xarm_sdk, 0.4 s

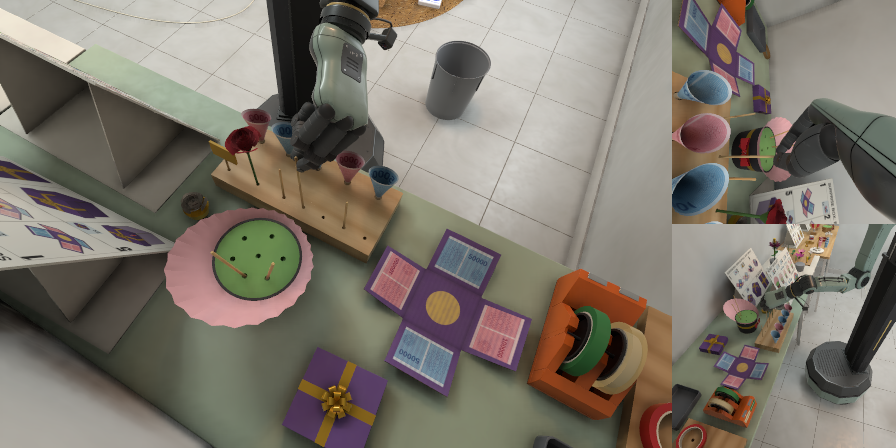R 619 96 936, 38 -53 -76, 90 42 15, 0, tips 20 46 148, 22 64 150, 8 52 86, -13 48 77. Camera 944 165 1369, -46 -2 -89, -11 99 4
arm.set_servo_cartesian([618.6, 95.8, 935.8, 168.6, 39.1, 107.8])
arm.set_gripper_position(0)
arm.move_thumb(20.1, 46.3, 148.5)
arm.move_index(22.4, 64.2, 150.0)
arm.move_middle(8.3, 52.5, 86.5)
arm.move_ring(-13.3, 48.5, 77.1)

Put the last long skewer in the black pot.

arm.set_servo_cartesian([619.2, 95.1, 935.5, 168.6, 39.1, 107.8])
arm.set_gripper_position(31)
arm.move_thumb(19.6, 39.3, 148.5)
arm.move_index(21.4, 72.9, 149.8)
arm.move_middle(8.3, 52.7, 89.3)
arm.move_ring(-13.3, 48.5, 80.0)
